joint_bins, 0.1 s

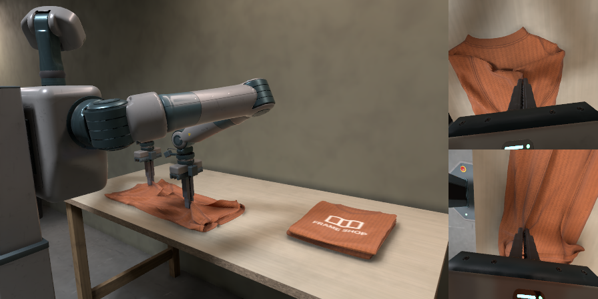R joints 99 24 -118 124 -100 65 11, 468 -81 61, 3 0 -100, 100 0 3, 5. L joints 91 51 -109 104 84 -71 -36, 595 314 50, 3 0 -100, 100 -1 3, 3. Torso joints 706. Base. Camera -355 -938 503, 76 62 -19, 63 -78 -3

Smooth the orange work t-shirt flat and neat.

126 128 127 129 121 128 132 0 127 128 128 129 124 131 130 0 128 128 128 128
